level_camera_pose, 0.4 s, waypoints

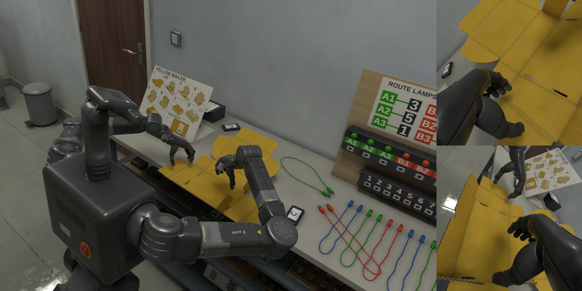R 85 839 1060, 2 99 10, -52 -8 85, 78, tips 15 0 124, 21 93 125, 4 93 125, -13 94 122, -27 91 108. L -101 903 1248, 8 99 -11, -93 3 -37, 64, tips 15 -8 125, 21 -86 125, 4 -87 125, -12 -87 122, -28 -89 109. Base. Camera 1805, 4 54 84, 100 -7 0
R521710515502599510448492585078t500500500i500500500m500500500r500500500l500500500 L475726562508599489407503463064t500500500i500500500m500500500r500500500l500500500 B500500500

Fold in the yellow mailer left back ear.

R524711523507599514426496567078l499504498 L470725568510598485418500443062t500499500i500501500m500501500r500501500l500502500
